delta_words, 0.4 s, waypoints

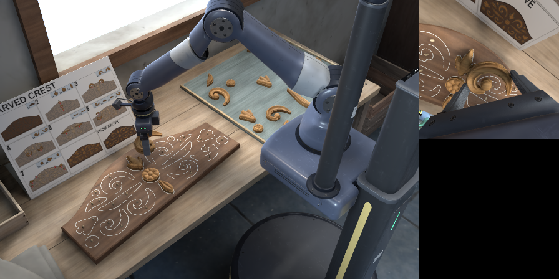R -196 1053 1060, 1 100 0, -6 0 100, 94. Base. Camera 1136, 0 70 71, 100 0 0

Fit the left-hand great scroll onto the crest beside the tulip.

R left 66 down 7 near 97 cw 16 tipleft 1 close 10 B500500500
